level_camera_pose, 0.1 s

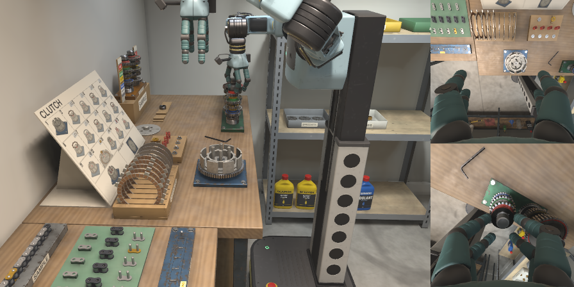R 84 400 1382, 2 100 2, -43 -1 90, 34, tips 19 -24 131, 19 26 131, -19 20 130, -19 -20 130. L -47 175 906, 0 100 0, 5 0 100, 112, tips 19 66 131, 19 -66 131, -19 -66 131, -19 66 131. Base. Camera 561, 0 42 91, 100 0 0
R521600596502600502457499590034t500500500i500500500m500500500r500500500 L488544476500600500505500600112t500500500i500500500m500500500r500500500 B500500500

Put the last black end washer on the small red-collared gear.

R521601595502600502457499590019t500504499i500496499m500502500r500498500
